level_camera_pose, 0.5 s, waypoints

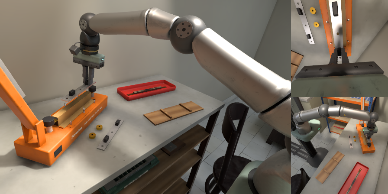R -199 312 705, -6 100 1, -97 -6 24, 11. Base. Camera 465, 6 45 89, 99 -13 0
R450578426494600501403494524011 B500500500

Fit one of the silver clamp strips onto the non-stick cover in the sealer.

R437588420492600501403492524000
